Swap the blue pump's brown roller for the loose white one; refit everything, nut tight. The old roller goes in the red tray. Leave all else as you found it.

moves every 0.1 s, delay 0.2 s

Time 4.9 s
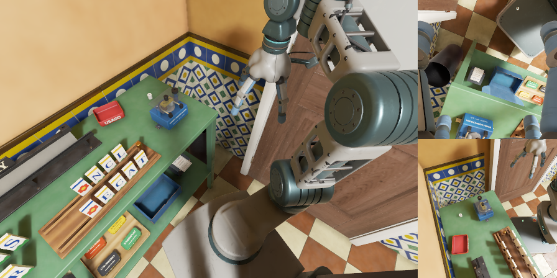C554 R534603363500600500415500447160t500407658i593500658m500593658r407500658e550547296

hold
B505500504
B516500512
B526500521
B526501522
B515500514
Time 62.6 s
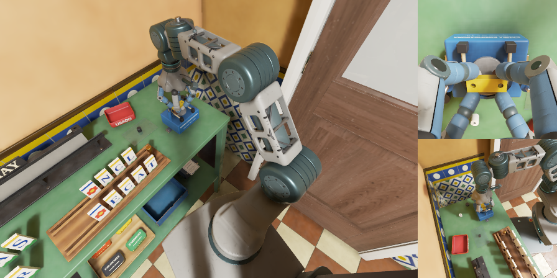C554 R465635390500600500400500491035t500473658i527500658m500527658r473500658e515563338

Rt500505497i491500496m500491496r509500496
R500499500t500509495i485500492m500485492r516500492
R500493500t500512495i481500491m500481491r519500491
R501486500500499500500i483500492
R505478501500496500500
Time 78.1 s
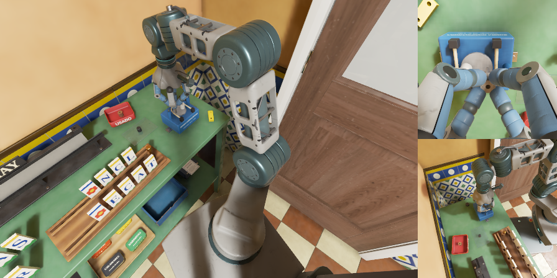C554 R463630387500600500400500490014t500485657i516500657m500518658r484500657e512552336

R500504500i484501491r517501491
R500504500i484501491r517501491
Ri484501491r517501491
R500501500i484501491m499480489r517501491
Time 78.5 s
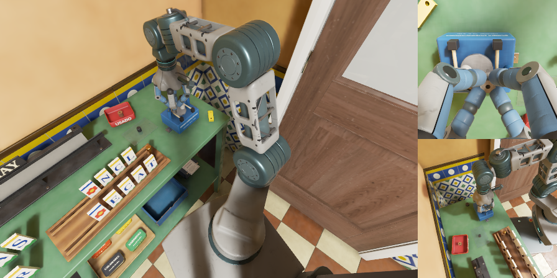C554 R463632387500600500400500490014t500485657i516500657m500518657r484500657e512552336

Ri484501491m499480489r517501491
Ri484502491r517502491
Ri484502491r517502491
R500502500i484502491m499481489r517502491
R500505500i484502491m499480489r517502491
R500507500i484502491m499481489r517502490
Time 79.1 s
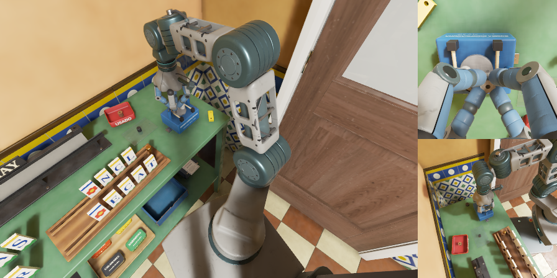C554 R463632387500600500400500490014t500485657i516500657m500518657r484500657e512552336

R500507500i484502491m499481489r517502490
R500507500i484502491m499481490r517502491
R500506500i484502491m499481490r517502491
R500505500t500505497i492501496m500490495r509501496
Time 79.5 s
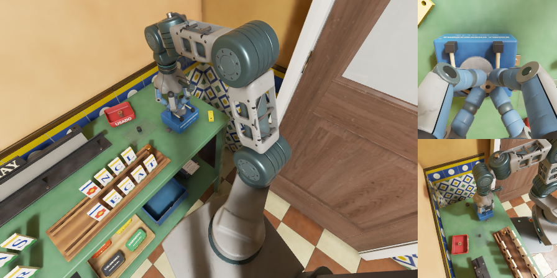C554 R463635387500600500400500490014t500485657i516500657m500518657r484500657e512552337

R500503500t500501500i499500500m500500499r499500500
R500502500t500498500i502500500m500502500r498500500
Rt500496500i504500500m500504500r496500500
Rt500493499i506500499m500506500r494500499
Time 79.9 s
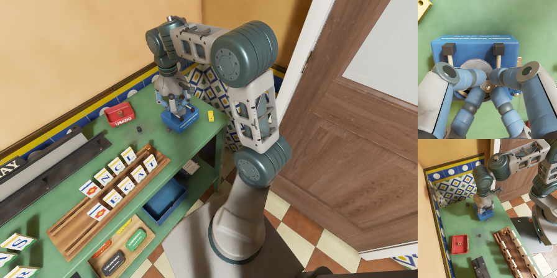C554 R463637387500600500400500490015t500484657i517500657m500518657r483500657e511553337

Rt500492500i507500500m500507501r494500500
Rt500495500i504500500m500508501r497500500
R499499500t500499501i501500501
R499494500m500506501
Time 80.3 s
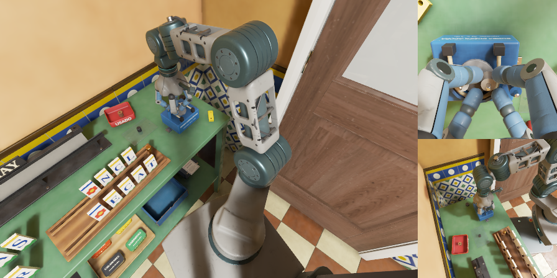C554 R463637387500600500400500490025t500478657i522500657m500522656r477500657e511553337

R501486500t500493500i507500500m500511500r493500500
R506475501500496500500t500487500i513500500m500511500r487500500
R512469503500490500500m500508500
R524473506500486500500
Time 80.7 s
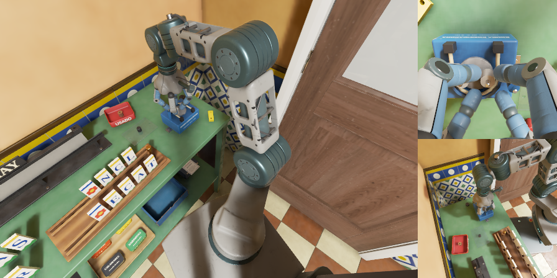C554 R463634387500600500400500490035t500475658i525500658m500529657r476500657e512552336

R536483508500483500500
R541493509500481500500
R541501509500481500500
R538508509500481499500
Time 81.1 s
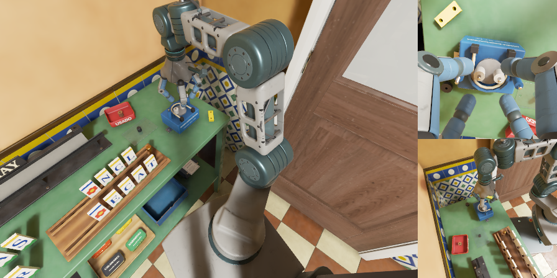C554 R472624389500600500404500472055t500463658i536500657m500537657r464500657e518550334

R536515508500481499500e517503500
R530525507500481500500
R525533506500481500500
R517538504500483500500
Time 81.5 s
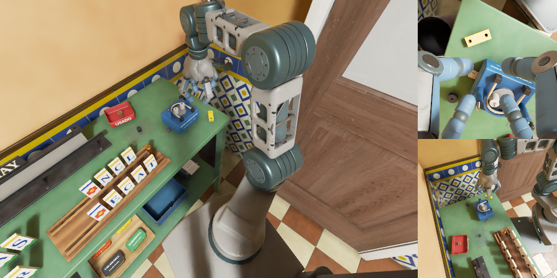C554 R489627393500600500416500446055t500463658i537500657m500537657r463500657e526550332

R510538502500485500500
R505530501501489500500
R502521500501494500500
R500511500
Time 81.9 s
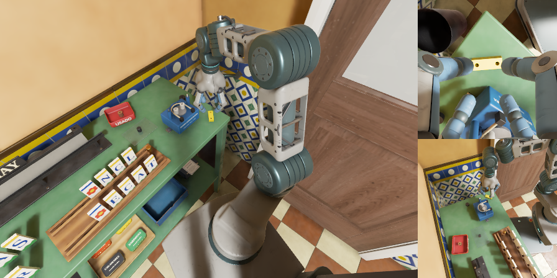C554 R497642395500600499432499427055t500463658i537500657m500537657r463500657e529553335

R500503500500499500500
hold
hold
R499506499500501500500
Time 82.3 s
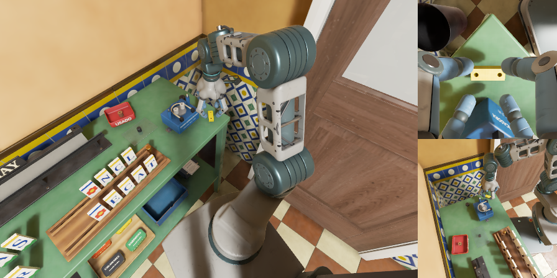C554 R497648395500600500436500423055t500463658i537500657m500537657r463500657e528554336

R499512499
R500515499
R500513499
R500510500500501500500
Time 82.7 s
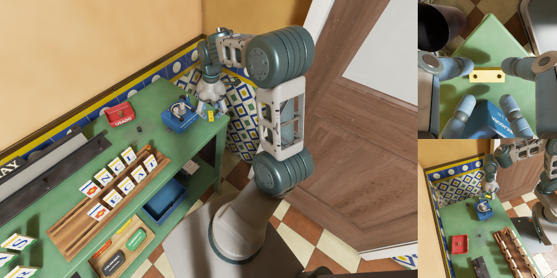C554 R497650394500600500436500423055t500463658i537500657m500537657r463500657e528554337

R500508500t500506500i495500500m500495500r504500500
hold
Rt500506500i495500500m500495500
R499501500500499500500t500506500i495500500m500495500r504500501
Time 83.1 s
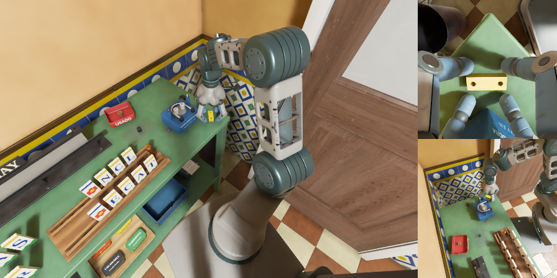C554 R497655394500600499435500424053t500464658i536500657m500536657r464500657e527555339

Rt500506500i495500500m500495500r504500501
Rt500506500i495500500m500495500r504500500
R500501499t500506500i495500500m500495500r506500500
Rt500506500i495500500m500495500r506500500
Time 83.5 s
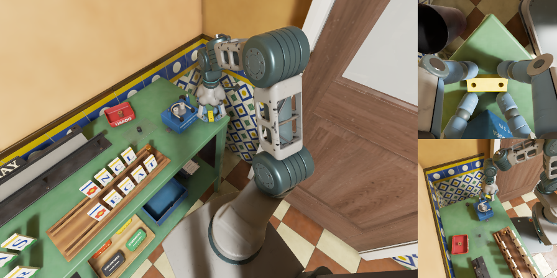C554 R497655395500600500436500424039t500472658i530500657m500530657r469500658e527555339

Rt500503500i495500500m500495500
Rt500503498i496500498m500496498r504500498
R500498499t500507496i490500495m500489495r511500495
R500492499t500512494i484500492m500483492r518500492
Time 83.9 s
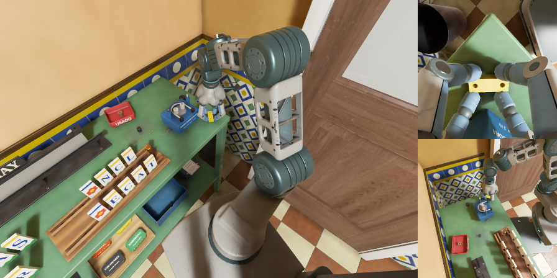C554 R497654395500600500436500423031t500476658i526500658m500527658r472500658e527555339

R499480500500503500500t500512494i482500491m500482491r519500491
R499468500500507500500
R495461500500512500500t500511495i484500493
R491460499500516500500m500483492
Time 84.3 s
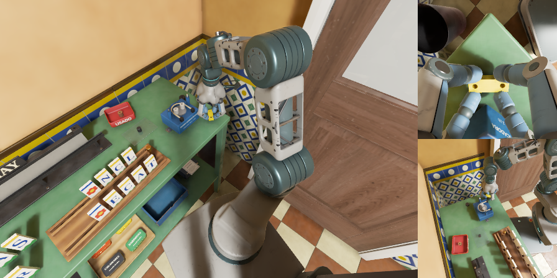C554 R497651394500600500434500424028t500478657i524500657m500525657r474500657e527554337

R486463498500518500500
R481468498499519500500
R476474497499519500500
R472479497500519500500
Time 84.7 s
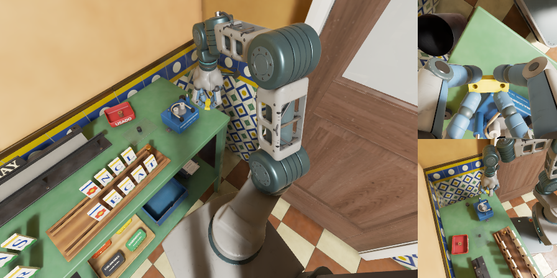C554 R493634394500600500420500440028t500478657i524500657m500524657r474500657e528551333

R469483496500518500500
R467487496500518500500
R464493496500518500500
R463500495500518500500e480505510
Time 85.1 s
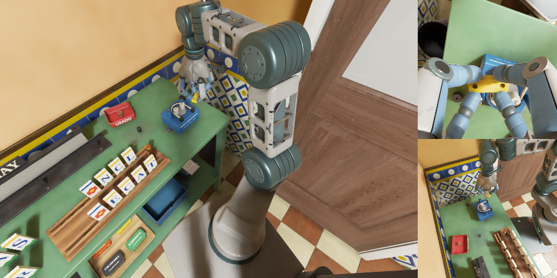C554 R482625392500600500407500464028t500478657i524500657m500524657r474500657e523550333

R470509496499515500500
R483517498500510500500
R492519499500505500500
R498515499
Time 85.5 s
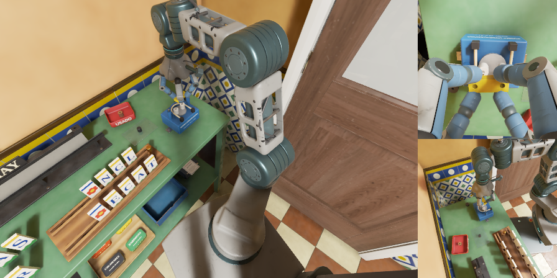C554 R468625390500600500401500489028t500478657i524500657m500524657r474500657e515552336

R500509500
hold
R500501500
hold
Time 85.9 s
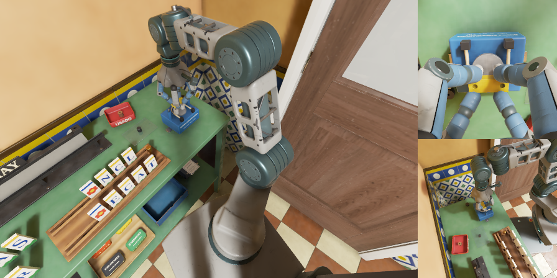C554 R466631390500600500400500493028t500478657i524500657m500524657r474500657e513553337

hold
R500501500
R500503500
R500504500
R500505500
R500506500
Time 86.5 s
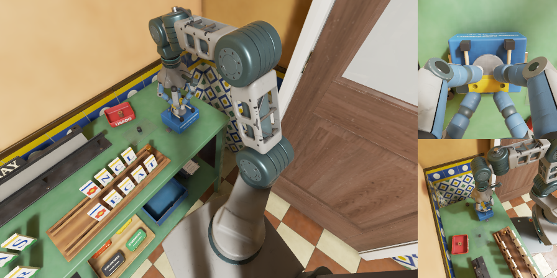C554 R466632390500600500400500493028t500478657i524500657m500524657r474500657e513553338

R500505500
R500503500
hold
hold
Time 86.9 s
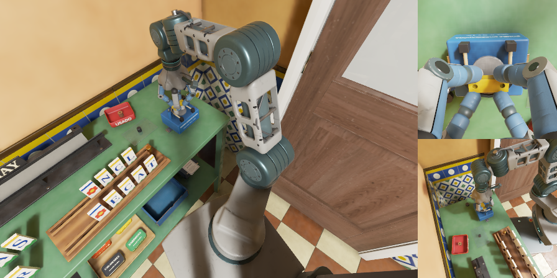C554 R466634390500600500400500493027t500478657i524500657m500524657r474500657e513553338

hold
R500501500t500505498i492500497m500491496r509500496
R500503500t500501500i501500500m500501500r501500500
Rt500498500i502500500m500502500r498500500
R500501500t500496500i504500500m500504500r496500500
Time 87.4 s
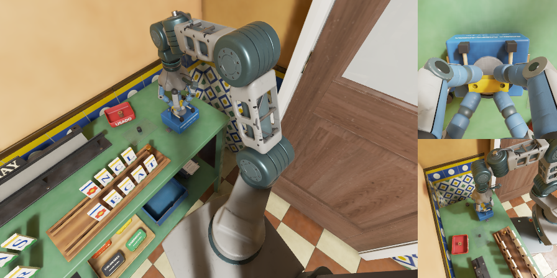C554 R466635390500600500400500493028t500477657i524500657m500525657r474500657e513553338

Rt500489500i509500500m500509500r491500500
Rt500487500i511500500m500511500r489500500
Rt500491500i508500500m500507500r493500500
Rt500497500i503500500r499500500
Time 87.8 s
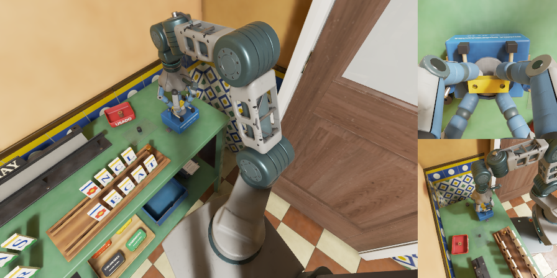C554 R466635390500600500400500493042t500470657i530500657m500531657r468500657e513553338

R500498500
R500493500m500499500
R498486499t500507500i493500500m500493500r507500500
R494479498t500501500i498500500m500498500r503500500
